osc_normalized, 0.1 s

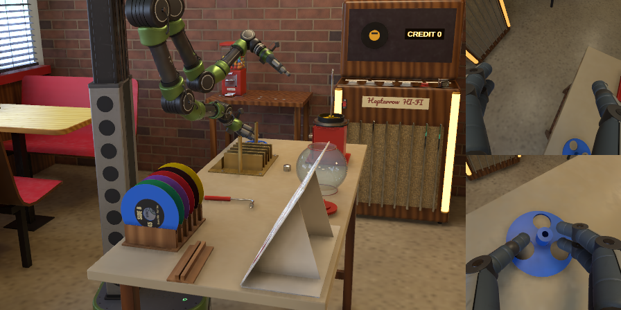R 442 324 34, 76 25 -60, 49 -83 27, 34, tips 0 -26 145, 12 24 147, -12 25 146. L 600 503 311, 74 10 -67, 14 -99 0, 126, tips 0 74 145, 12 -72 147, -12 -72 147. Base. Camera 420 -2177 690, -3 96 -28, 100 2 -2

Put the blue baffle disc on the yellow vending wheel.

[0.004, 0.003, -0.007, 0.000, 0.000, 0.000, 0.46, 0.000, 0.000, 0.000, 0.000, 0.000, 0.000, 0.000, 0.000, 0.000, 0.000, 0.000, 0.000, 0.000, 0.000, 0.000, -1.00, 0.000, 0.000, 0.000, 0.000, 0.000, 0.000, 0.000, 0.000, 0.000, 0.000, 0.000, 0.000]
